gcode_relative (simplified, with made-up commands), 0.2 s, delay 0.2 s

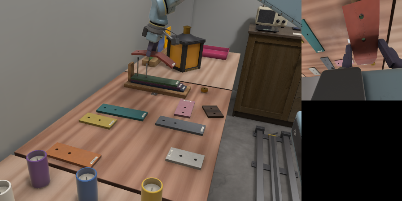R 700 -302 157, 22 1 -98, 0 -100 -1, 56. Base. Camera 359 673 459, 28 -85 -44, -94 -34 5

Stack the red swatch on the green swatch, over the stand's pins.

G91 G1 X0.0 Y0.0 Z0.0 A0.0 B0.0 C0.0 S52.2
